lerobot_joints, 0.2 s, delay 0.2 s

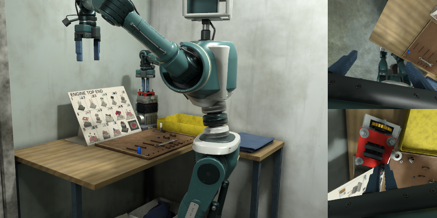R joints 75 54 -50 46 -116 103 72, 525 -558 1068, 1 -1 -100, -100 -7 0, 12. L joints 142 43 -118 94 126 -98 44, 430 231 1283, 0 0 -100, 0 -100 0, 110. Torso joints 481. Base. Camera -300 1401 1330, 33 -93 -18, -94 -34 2
{"right_j1.pos": 74.9, "right_j2.pos": 53.8, "right_j3.pos": -50.2, "right_j4.pos": 46.5, "right_j5.pos": -116.3, "right_j6.pos": 102.6, "right_j7.pos": 72.3, "right_grip.pos": 11, "left_j1.pos": 141.6, "left_j2.pos": 42.5, "left_j3.pos": -118.2, "left_j4.pos": 93.7, "left_j5.pos": 126.4, "left_j6.pos": -97.8, "left_j7.pos": 44.3, "left_grip.pos": 100, "t1.pos": 481.1, "forward.pos": 0.0, "left.pos": 0.0, "turn_left.pos": 0.0}

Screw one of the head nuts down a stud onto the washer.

{"right_j1.pos": 72.8, "right_j2.pos": 52.7, "right_j3.pos": -44.3, "right_j4.pos": 46.7, "right_j5.pos": -120.5, "right_j6.pos": 104.2, "right_j7.pos": 122.8, "right_grip.pos": 0, "left_j1.pos": 141.7, "left_j2.pos": 42.5, "left_j3.pos": -118.2, "left_j4.pos": 93.6, "left_j5.pos": 126.5, "left_j6.pos": -97.9, "left_j7.pos": 44.3, "left_grip.pos": 100, "t1.pos": 480.0, "forward.pos": 0.0, "left.pos": 0.1, "turn_left.pos": 0.0}
